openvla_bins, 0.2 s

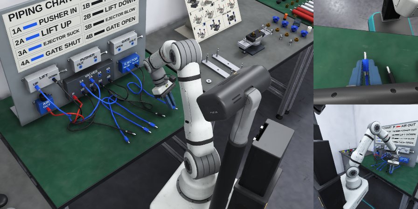R 71 4 1702, 40 83 38, -59 55 -59, 11. Base. Camera 1222, 4 -72 -69

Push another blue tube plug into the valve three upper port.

112 110 115 130 98 99 1 128 128 128
